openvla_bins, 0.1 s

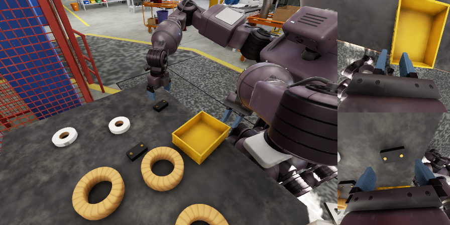R -43 -97 772, 4 74 67, 66 -52 54, 94. L 233 35 598, -36 88 32, -68 -48 55, 32. Camera 538, -3 -74 -67

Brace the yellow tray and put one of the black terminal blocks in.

128 130 129 128 128 128 255 128 130 129 128 128 128 89
